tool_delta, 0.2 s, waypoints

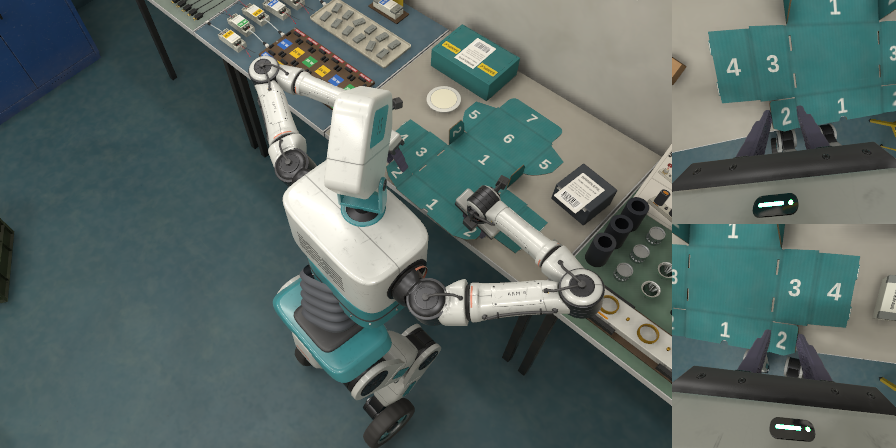R 247 1502 866, 6 95 30, 65 19 -73, 49. L 44 1501 1092, 31 95 2, 66 -20 -72, 48. Base. Camera 1556, -8 86 51, 100 9 0

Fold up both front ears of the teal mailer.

R502475491517502504497 L502523491484502496497 B500500500
